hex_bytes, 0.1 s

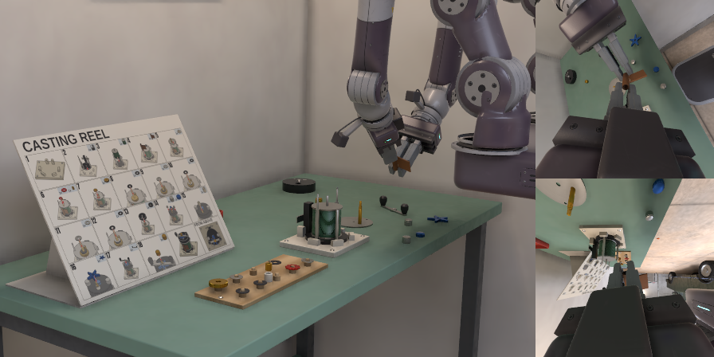R 285 349 1751, -49 68 -54, 83 18 -53, 11. L 256 311 1706, 30 70 65, 30 58 -76, 11. Base. Camera 1348, 0 21 98, 100 -1 0

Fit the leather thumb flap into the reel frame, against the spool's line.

7F7807800800800800C1D800800800800800800E92800800800
